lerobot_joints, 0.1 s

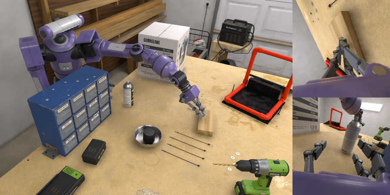R joints 33 1 -40 128 -149 46 -24, 381 278 83, 33 94 -2, 94 -33 0, 96. L joints 109 80 -105 35 -79 38 -61, 760 749 81, 52 47 -72, -52 -49 -70, 2. Torso joints 385. Camera 1637 108 895, -78 26 -57, 30 96 3
{"right_j1.pos": 33.2, "right_j2.pos": 1.2, "right_j3.pos": -39.6, "right_j4.pos": 128.2, "right_j5.pos": -148.6, "right_j6.pos": 46.0, "right_j7.pos": -23.5, "right_grip.pos": 75, "left_j1.pos": 109.2, "left_j2.pos": 80.3, "left_j3.pos": -104.6, "left_j4.pos": 35.3, "left_j5.pos": -78.6, "left_j6.pos": 37.5, "left_j7.pos": -60.8, "left_grip.pos": 1, "t1.pos": 384.6}

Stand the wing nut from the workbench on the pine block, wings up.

{"right_j1.pos": 33.1, "right_j2.pos": 1.2, "right_j3.pos": -39.6, "right_j4.pos": 128.1, "right_j5.pos": -148.6, "right_j6.pos": 45.9, "right_j7.pos": -23.5, "right_grip.pos": 75, "left_j1.pos": 107.8, "left_j2.pos": 80.0, "left_j3.pos": -102.8, "left_j4.pos": 33.4, "left_j5.pos": -76.3, "left_j6.pos": 36.5, "left_j7.pos": -66.1, "left_grip.pos": 0, "t1.pos": 384.6}
